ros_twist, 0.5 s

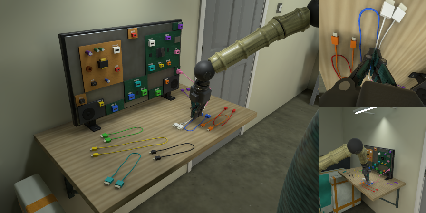R 725 -179 38, 18 -8 -98, 98 12 17, 2. Camera 14 575 589, 71 -54 -45, -60 -80 1

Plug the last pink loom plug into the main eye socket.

twist: {linear: {x: 0.019, y: -0.019, z: 0.159}, angular: {x: 0.07, y: 0.15, z: -0.01}}
gripper: {position: 0.000}
